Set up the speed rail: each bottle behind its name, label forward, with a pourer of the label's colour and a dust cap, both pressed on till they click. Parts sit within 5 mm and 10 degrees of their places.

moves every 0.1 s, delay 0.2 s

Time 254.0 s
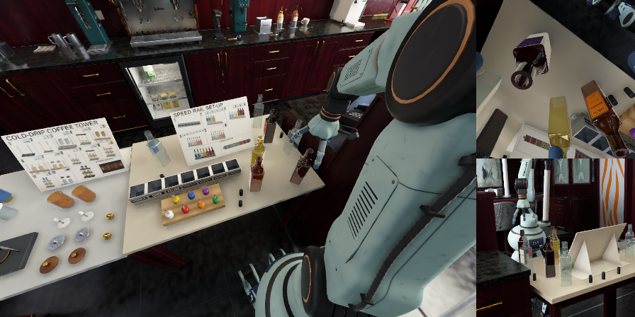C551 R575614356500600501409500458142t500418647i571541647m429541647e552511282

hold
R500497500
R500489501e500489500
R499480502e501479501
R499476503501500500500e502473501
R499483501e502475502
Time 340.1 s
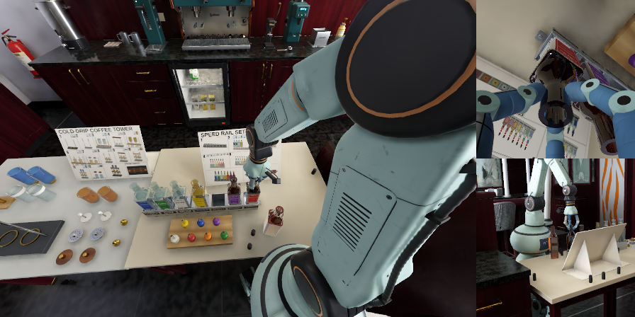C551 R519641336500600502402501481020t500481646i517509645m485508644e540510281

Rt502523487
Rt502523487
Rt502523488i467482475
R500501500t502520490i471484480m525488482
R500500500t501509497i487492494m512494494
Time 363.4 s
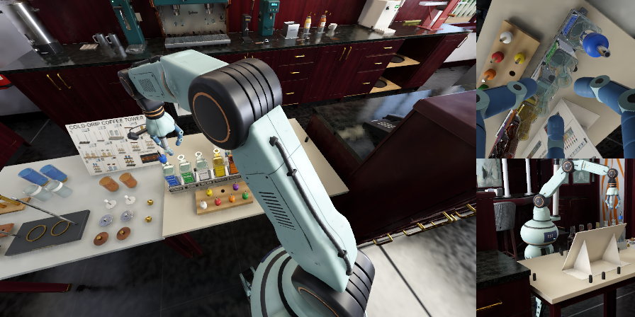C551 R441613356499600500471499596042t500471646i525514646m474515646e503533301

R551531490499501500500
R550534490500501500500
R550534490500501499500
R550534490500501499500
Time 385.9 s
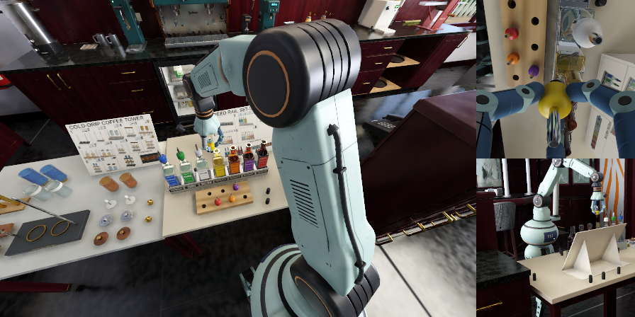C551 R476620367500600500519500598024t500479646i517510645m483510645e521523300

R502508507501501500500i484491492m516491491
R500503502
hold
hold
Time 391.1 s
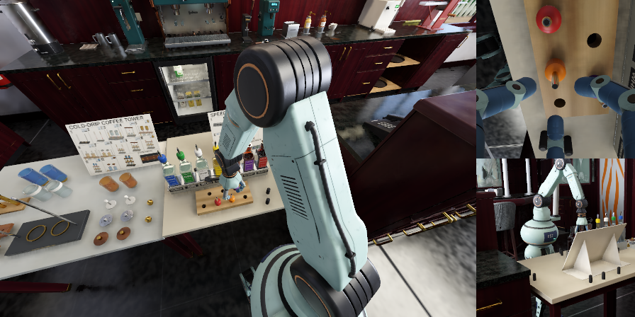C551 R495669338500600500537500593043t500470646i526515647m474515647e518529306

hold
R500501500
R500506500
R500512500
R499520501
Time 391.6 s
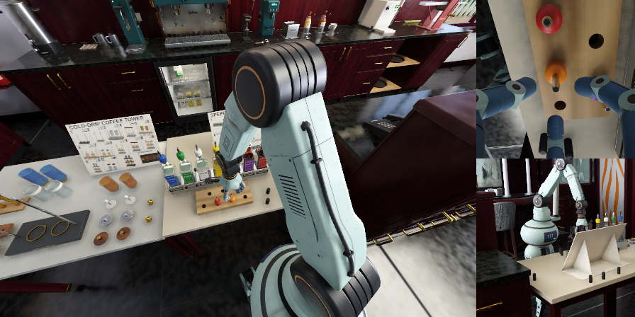C551 R495670338500600500537500593043t500470646i526515647m474515647e517529307

R499526501t500505501i495497500m505497500
R500528500t500510501
R500525499t500507500m505497500
R500518500t500506500i495497500m505497500
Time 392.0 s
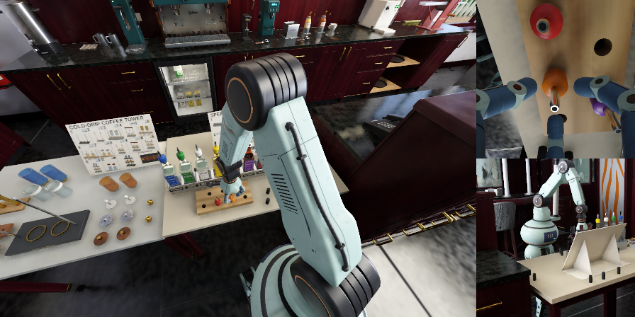C551 R495679339500600500537500593039t500472647i524514647m476514647e514535312

R500512500t500502499i498499499m502499499
R500506500t500508497i492495496m508495496
Rt500513494i485491492m515491492
Rt500518491i479488488m521488488
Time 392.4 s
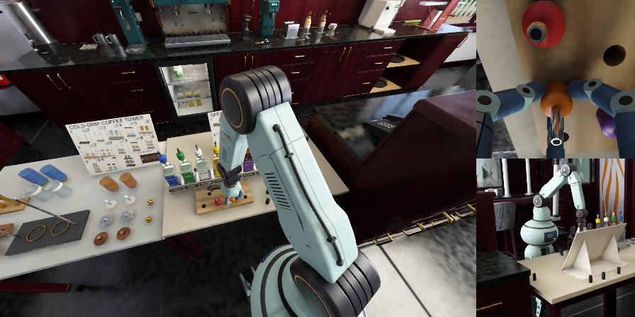C551 R495686338500600500537500593028t500479647i519511647m480511647e511541317

Rt500518491i478487487m522487487
R500499500t500519490m523487486
R500494500i477487487m524486486
R500489500t500519490i477487486m524486485
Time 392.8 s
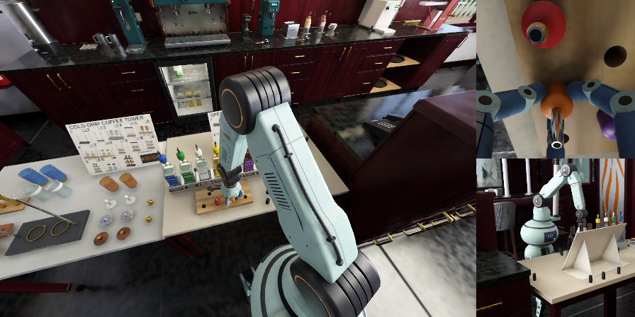C551 R495687338500600500537500593024t500481646i518510645m482511646e511542317

R500484500i476486485
R500480500t500520490
R500472502
R501462504
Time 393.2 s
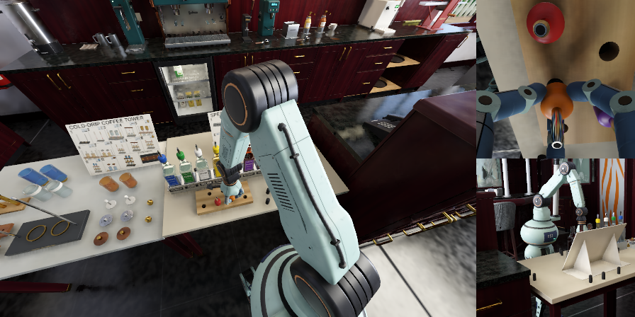C551 R495681339500600500537500593024t500481646i518510645m482511646e512538314

R501452508
R501447513
R500444516
R500444518
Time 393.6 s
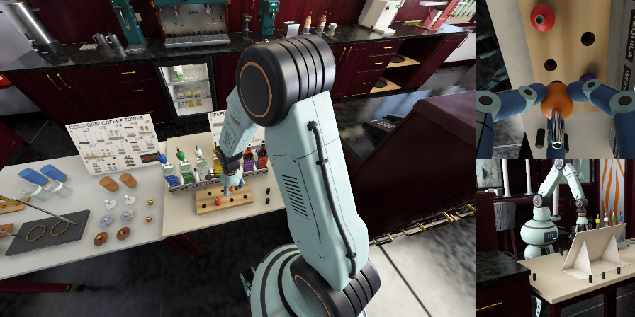C551 R496663341500600500537500593024t500482646i518510645m482511646e519528306

R501445520
R501446522
R501447527
R502452531
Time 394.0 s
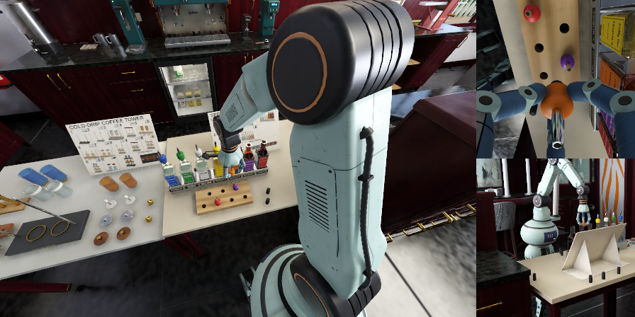C551 R496639349500600500537500593024t500482646i518510645m482511646e528518295

R502464536
R502479540
R501495542
R501506540
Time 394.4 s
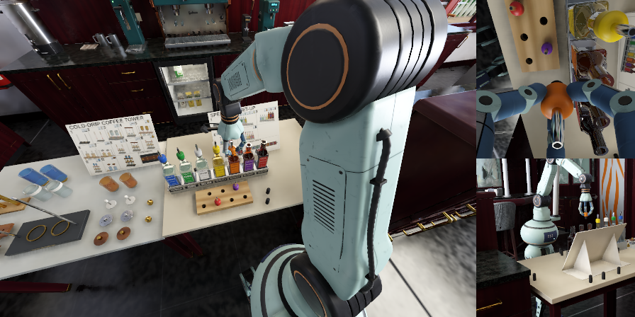C551 R497620363500600500537500593024t500482646i518510645m482511646e531516294

R501511529
R501511516
R500507506
R500503501
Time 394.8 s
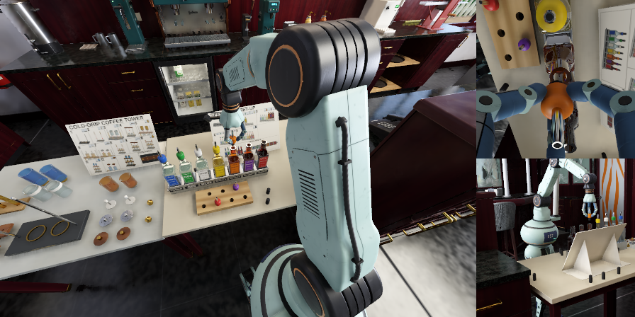C551 R497622377500600499537501593024t500482646i518510645m482511646e529523304

Ri476487486m524485485
hold
hold
R500501500
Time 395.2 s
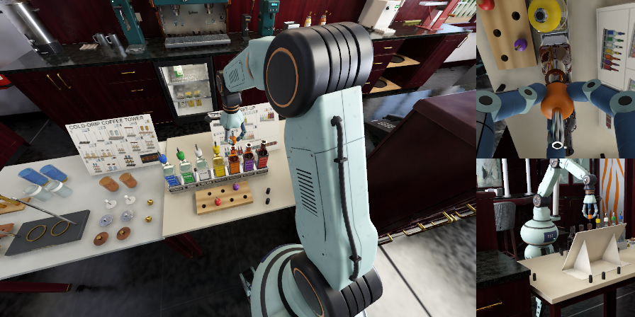C551 R497624378500600500537500593024t500482646i518511645m482511646e528524306

R500503499
R501507499
R500510499
R500513499
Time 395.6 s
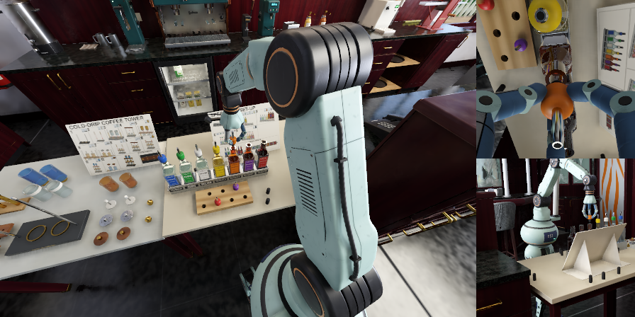C551 R497624378500600500537500593024t500482646i518511645m482511646e528524306

R500515499
R500517500
R500519500
R500519500
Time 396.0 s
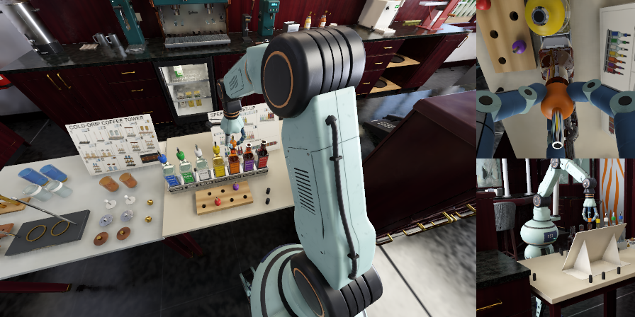C551 R497630378500600500537500593024t500482646i518511645m482511646e527526308

R500519500
R500520500t500520489i475485484m525485484
R501518500t500522488i473484482m528484482
R501512500t500525486i470482479m531482479
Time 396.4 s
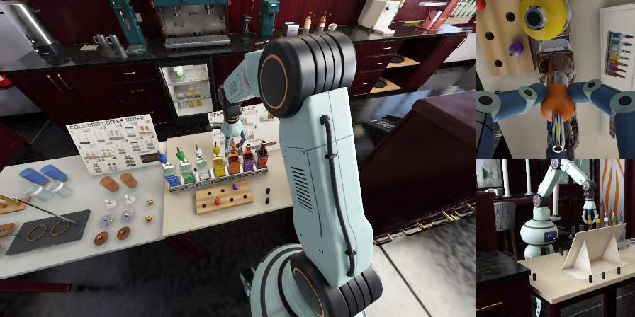C551 R497634379500600501537499593023t500482645i517511645m482511645e526527311

R501505500t500529482i466479473m535479473
R501500500t500530481i464478471m537478471
R501497500
R500497500i464479471
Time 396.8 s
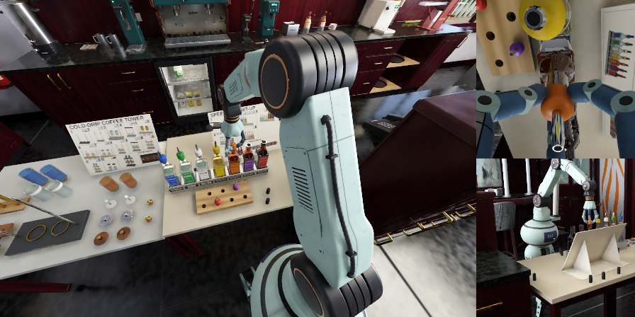C551 R497634378500600500537500593023t500482645i517510644m482511644e527527309

R500497500
Rt500529482i465480472m536479472
hold
Rt500522488i473484482m528484482
R500499500t500508497i490494496m511494496
R500501500t500499500i501500500m499500500
Rt500497500i502502500m498501500
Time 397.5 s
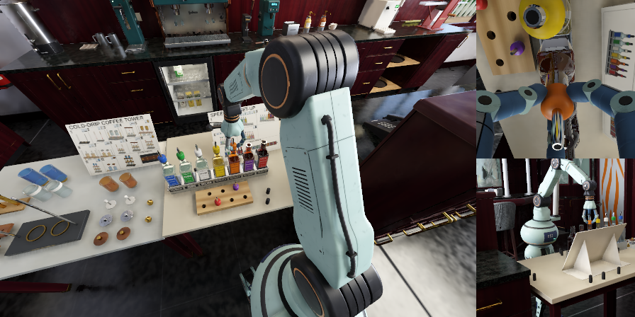C551 R497633378500600500537500593023t500482645i517510645m482511645e527527309

hold
R500496500
R500489499m500501500
R500483499i500499500
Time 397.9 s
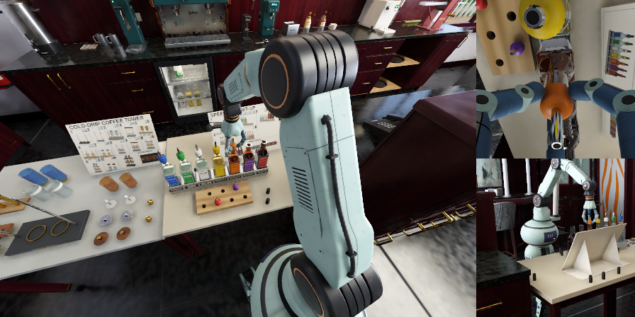C551 R497633378500600500537500593029t500479645i520512645m480512646e527527309

R500479500t500495500i503501500m496502500
R500478500t500494501i505502501
R500477498500498500500t500493501m496502501
R498478490500493500500i504502501m497501501
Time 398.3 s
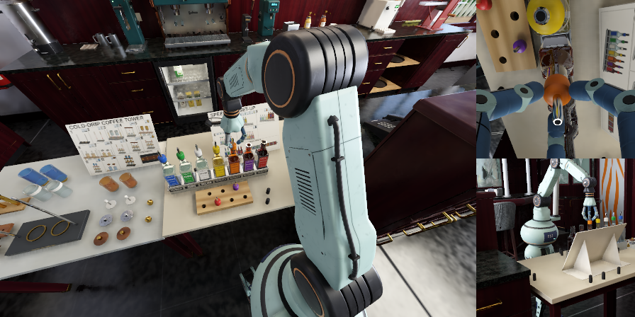C551 R497627378500600500537500593031t500478645i520512645m479513646e528525307

R497482483500488500500m498501501
R498494477500484500500
R499509473499483500500t500499500
R502527472499484500500
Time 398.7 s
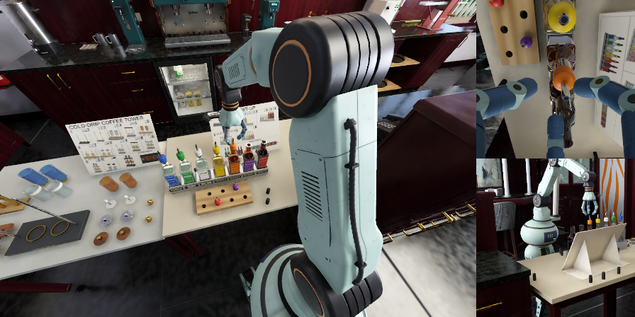C551 R497618374500600501528499596042t500471646i525514646m475514646e530521301

R504542473500486500500
R505551478500490500500
R506556483500494500500
R506559488500496500500
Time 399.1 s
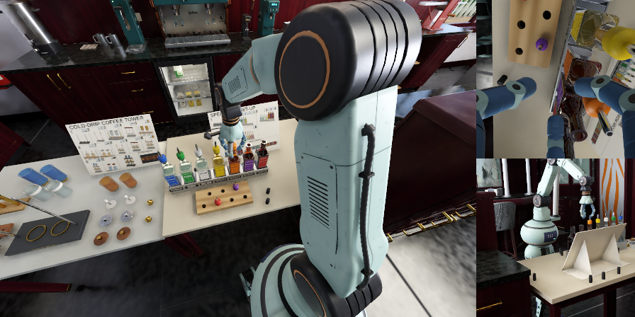C551 R497628362500600500505500600043t500470646i525515646m474515647e530518297

R505557491
R504554493500499500500
R503548495
R502534498
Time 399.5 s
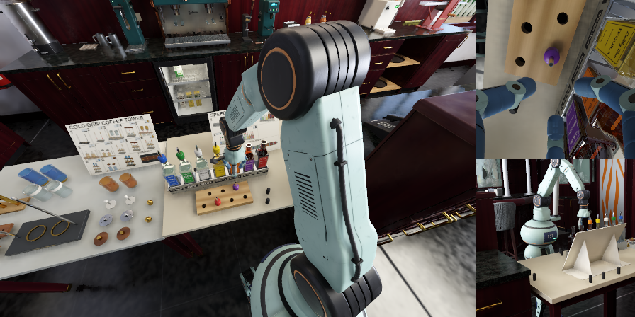C551 R500653356500600500498500600043t500470646i525515646m474515647e525525305

R501521499
R500510500
R500503500
hold
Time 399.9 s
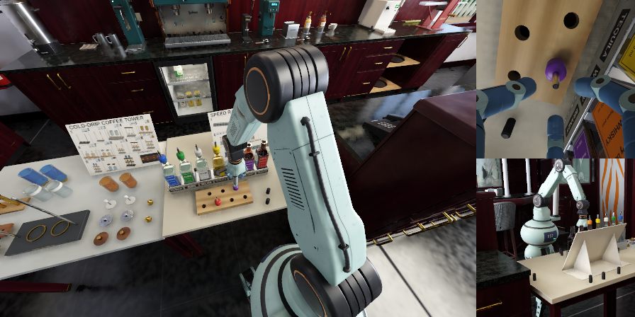C551 R500669355500600500497500600043t500470646i525515646m474515647e521533314

hold
R500505500
R499512500
R499520500
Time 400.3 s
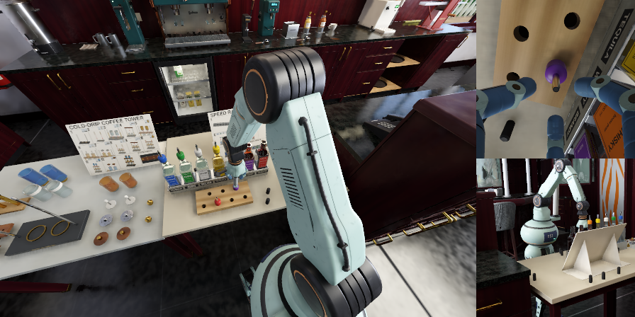C551 R500670355500600500497500600043t500470646i525515646m474515647e521533314

R500526500t500505500i495497500m504498500
R500527500t500510500i491495500
R500525500i495497500m504498500
R500519500t500504500i496498500m504497500
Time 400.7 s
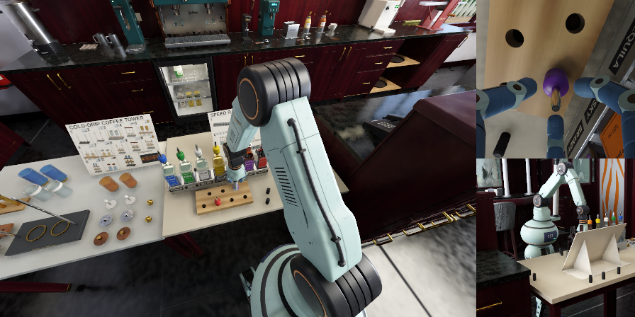C551 R500678355500600500497500600042t500471646i525514646m475514647e519539318

R500512500i497499500m504497500
R500505500t500499500i500500501m504497500
Rt500506498i493496497m507496497
Rt500512495i486492492m514493492
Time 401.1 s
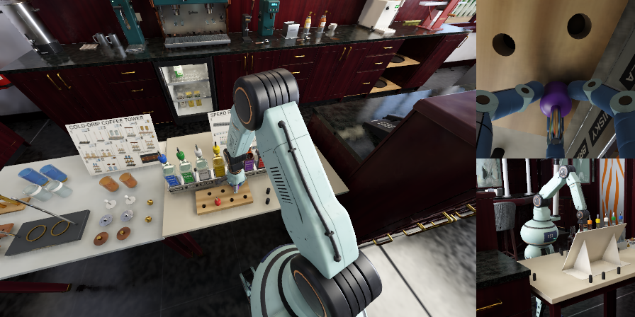C551 R500686355500600500497500600028t500478646i519511647m480511647e516545323

Rt500515493i481489489m518490489
hold
R500495500t500514494
R500489500t500514493i481489489m518490490
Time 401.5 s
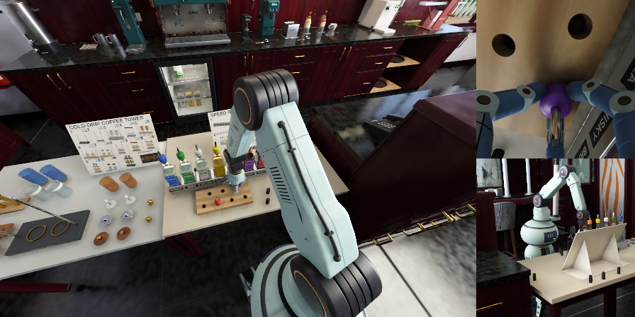C551 R500686355500600500497500600025t500480646i518510646m482510645e516545323

R500484500t500515493
R500481501i480489489
R501473500i480489488m519489489
R503464501500501500500t500516492i479488488
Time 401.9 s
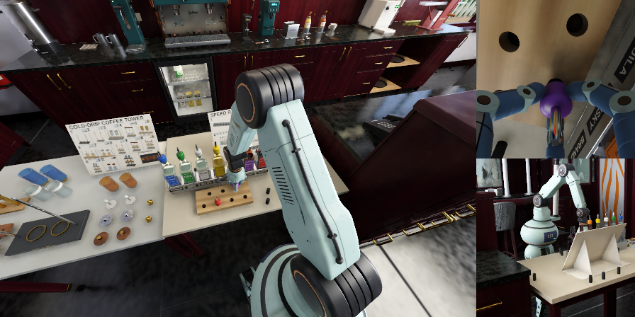C551 R500681355500600500497500600024t500480646i518510646m482510645e517542321

R505454502499503500500m520489489
R507446504499504500500t500517492i478488487
R508444507500505500500t500519490i476487485m523487486
R509444509500506500500i475486484
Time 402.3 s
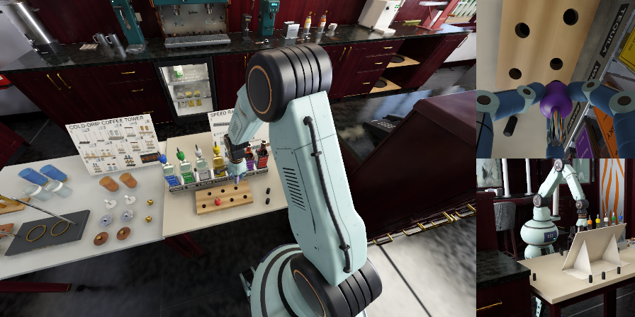C551 R502664356500600500500500600024t500481645i518510646m482510645e522532313

R509444511499507500500t500519490
R508444513499508500500
R509448518500510499500
R511452523500512499500
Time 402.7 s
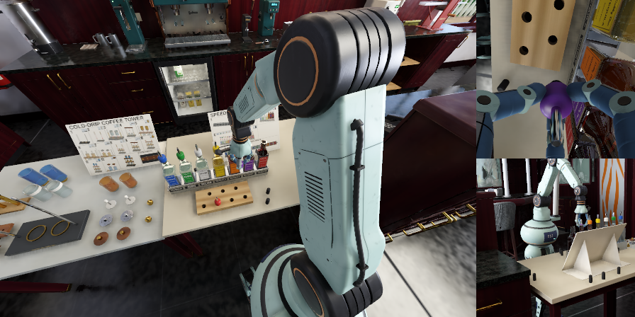C551 R506639360499600500509500600024t500481645i517511646m482510645e531520301

R513464528500514500500
R515477533500515500500
R515493535500516499500
R514504533500516499500
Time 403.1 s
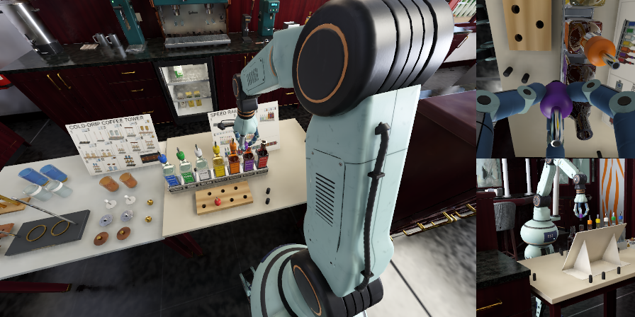C551 R511621370499600500528500596024t500481645i517511646m482510645e535517297

R510510524500511500500
R506510514500506500500
R502507505
R500502501501501500500
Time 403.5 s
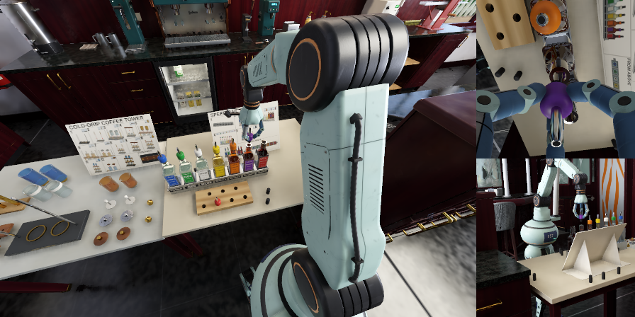C551 R516622382500600499546501589024t500481645i517511646m482510645e536522305

hold
R500500500
Rt500521489i473485482m526486484
R500502500t500523488i471483480m528485482
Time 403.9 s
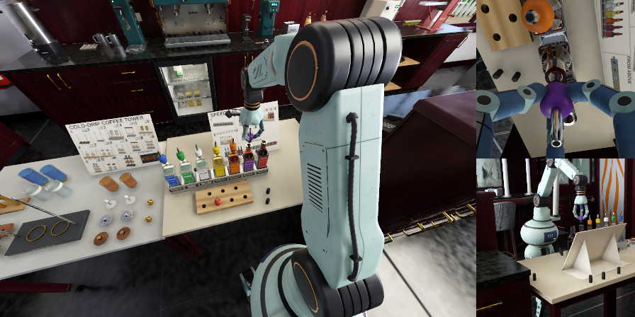C551 R516623383500600500547500588024t500481645i517511646m482510645e535523307

R499504500t500523487i471483479m528485481
R499507499
R499510499
R499513500
R500515500
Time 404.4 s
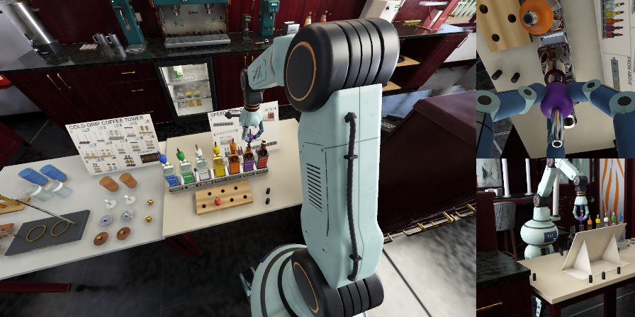C551 R516625383500600500547500588024t500482645i517511646m482511645e535524308

R500517500
R500519500
R500520500
R500520500
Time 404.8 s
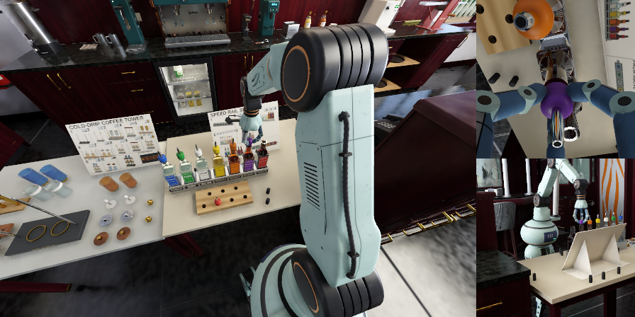C551 R516631383500600500547500588024t500482645i517511646m482511645e535526310

R500520500t500525486i468481477m531482478
Rt500528483i465479472m535480473
R500512500t500529482i463478470m536479472
R500505501
